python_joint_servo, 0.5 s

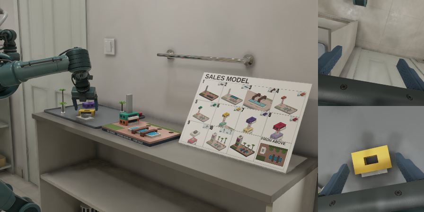R joints 109 47 -118 109 -93 44 21, 512 -141 845, 37 34 -87, 68 -74 0, 92. L joints -15 125 35 126 -54 82 -131, 324 262 985, 0 0 -100, 0 100 0, 110. Torso joints 271. Base. Camera -482 -1540 1216, 72 66 -21, 68 -74 2
right.servo_j([1.904, 0.822, -2.063, 1.906, -1.617, 0.770, 0.364])
right.gripper.move(0.092)
left.servo_j([-0.264, 2.182, 0.603, 2.200, -0.937, 1.432, -2.291])
left.gripper.move(0.110)
torso.move(0.271)
base.move(0.000, 0.000, 0.000)

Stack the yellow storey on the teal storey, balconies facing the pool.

right.servo_j([1.873, 0.817, -2.074, 1.901, -1.657, 0.744, 0.382])
